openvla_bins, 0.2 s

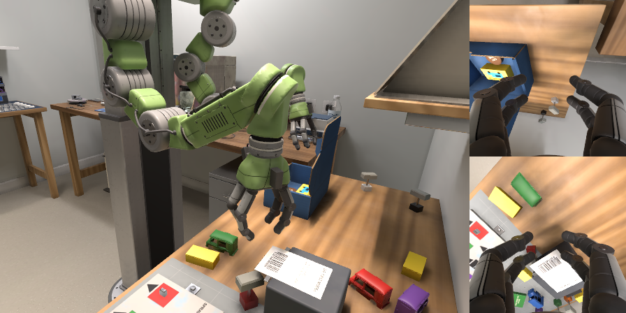R 49 133 536, -3 94 34, 92 -11 37, 43, tips 19 -30 147, 18 29 147, -18 29 147, -18 -29 147. L 261 -46 999, 22 98 2, 55 -14 82, 66, tips 18 41 147, 18 -41 147, -18 -41 147, -18 41 147. Base. Camera 1199, 3 -94 -34

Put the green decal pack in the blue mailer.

128 128 128 128 128 128 86 128 128 128 128 128 128 128 128 128 128 128 128 130 125 136 128 128 128 133 128 128 128 128 128 128 128 128 128 128 128 128 132 119 128
